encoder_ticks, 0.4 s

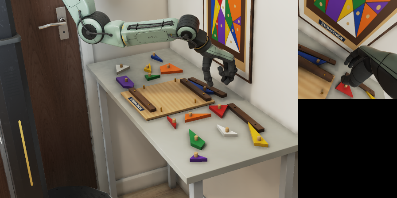R joints 45 20 79 24 -70 -42, 568 -360 96, 0 0 -100, 99 -11 0, 40, tips 19 27 148, 30 86 150, 8 86 150, -13 48 79. Torso joints 767. Base. Camera -394 -1739 834, 40 81 -43, 88 -47 -6
2563,2274,2942,2322,1254,1575,40,19,27,148,30,86,150,8,86,150,-13,48,79,767,0,0,2048

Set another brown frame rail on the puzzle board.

2634,2430,2716,2360,1291,1485,40,19,27,149,30,85,150,8,85,150,-13,48,79,767,0,0,2048
